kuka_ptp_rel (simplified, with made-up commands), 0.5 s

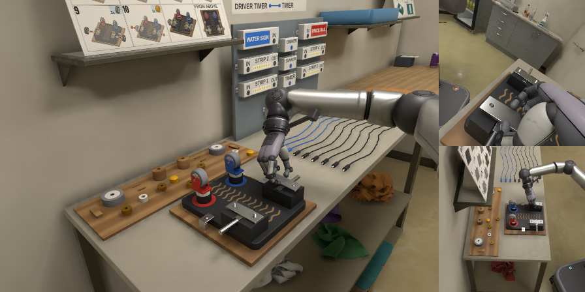R joints 112 84 68 85 -46 -94 -62, 377 -344 68, -35 11 -93, 31 95 0, 13, tips 14 21 90, 15 57 93, 5 37 53, -8 36 47. Torso joints 703. Base. Camera 247 249 426, 40 -82 -40, -91 -42 -5

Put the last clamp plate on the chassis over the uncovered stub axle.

PTP_REL {A1 -0.55, A2 0.09, A3 -0.48, A4 0.12, A5 -0.05, A6 0.77, A7 -0.67}
GRIP(0.0)
